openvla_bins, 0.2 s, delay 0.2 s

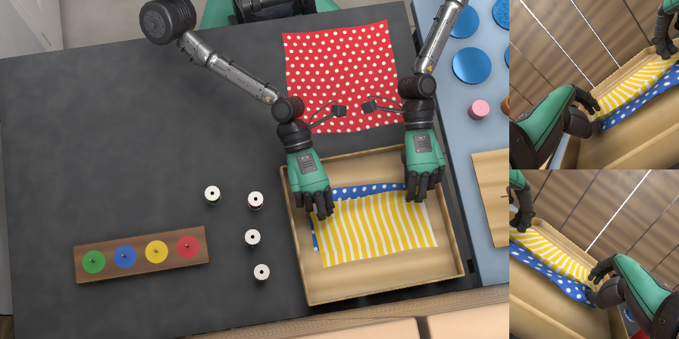R 140 80 1315, 17 73 67, 24 63 -74, 17, tips 15 31 124, 24 63 125, 6 63 125, -10 40 66, -21 39 59. L 334 46 1328, 4 75 67, -7 -66 75, 16, tips 15 -31 125, 24 -63 125, 6 -63 125, -10 -40 66, -21 -39 59. Base. Camera 1327, 1 -24 -97

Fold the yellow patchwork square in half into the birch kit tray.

126 118 124 128 128 128 112 128 119 128 128 137 128 128 137 128 128 128 128 128 128 128 127 118 124 128 128 128 122 128 140 127 128 120 128 128 119 129 128 128 128 128 128 128 128 128 128
